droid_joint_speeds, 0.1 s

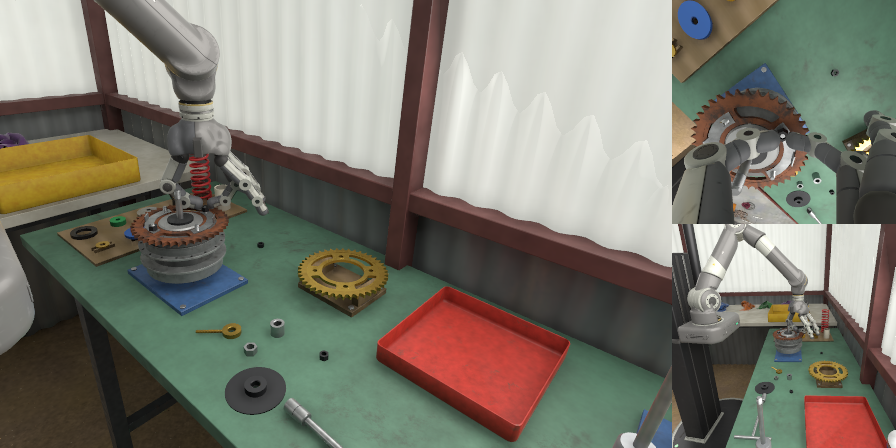R joints -65 31 -50 118 19 53 9, 488 175 883, 0 0 -100, 88 -48 0, 7, tips 0 -17 158, 30 109 169, 0 13 160, -30 109 169. Torso joints 704. Base. Camera 140 -581 1243, 61 66 -44, 75 -66 5

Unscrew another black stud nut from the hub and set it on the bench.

[0.05, -0.03, 0.05, 0.00, -0.04, -0.01, -0.21, 1.00, 0.000, 0.000, 0.000, 0.000, -0.016, 0.012, 0.000, -0.011, -0.005, 0.000, -0.016, 0.007, 0.000, 0.000, 0.000, 0.00]
